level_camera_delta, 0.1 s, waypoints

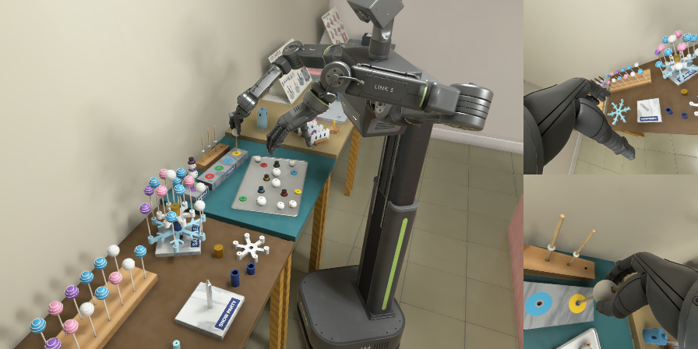R -113 920 1739, 1 100 0, -50 0 87, 31, tips 13 16 104, 19 60 105, 5 60 105, -9 36 47, -18 35 43. L 72 526 919, 0 100 0, 99 0 17, 81, tips 13 10 103, 18 -89 104, 3 -90 105, -11 -90 102, -24 -88 86. Base. Camera 1058, 0 56 83, 100 0 0

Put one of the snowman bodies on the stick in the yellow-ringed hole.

R500504499500499500485t502519495i500491498m500492497r500500500l501499500 L500500500500500500500 B500500500
